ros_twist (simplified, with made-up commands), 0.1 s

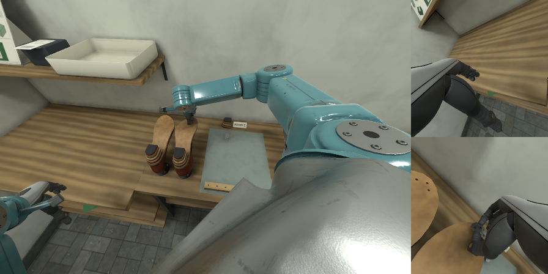R 529 -340 172, -1 -4 -100, 66 -75 2, 9, tips 17 28 106, 18 62 108, 6 44 68. L 482 184 187, 0 0 -100, -100 0 0, 96, tips 15 12 123, 21 -106 124, 4 -106 125. Base. Head -42 49. Camera 109 -52 627, 48 -44 -76, -67 -74 0

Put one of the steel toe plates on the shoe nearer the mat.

right_twist: {linear: {x: 0.000, y: 0.000, z: -0.016}, angular: {x: 0.00, y: 0.00, z: 0.00}}
right_gripper: {position: 0.007}
right_thumb: {thumb_x: 0.000, thumb_y: 0.000, thumb_z: 0.000}
right_index: {index_x: 0.000, index_y: 0.000, index_z: 0.000}
right_middle: {middle_x: 0.000, middle_y: 0.000, middle_z: 0.000}
left_twist: {linear: {x: 0.000, y: 0.000, z: 0.000}, angular: {x: 0.00, y: 0.00, z: 0.00}}
left_gripper: {position: 0.096}
left_thumb: {thumb_x: 0.000, thumb_y: 0.000, thumb_z: 0.000}
left_index: {index_x: 0.000, index_y: 0.000, index_z: 0.000}
left_middle: {middle_x: 0.000, middle_y: 0.000, middle_z: 0.000}
cmd_vel: {linear: {x: 0.000, y: 0.000}, angular: {z: 0.00}}
head: {pan: 0.00, tilt: 0.00}
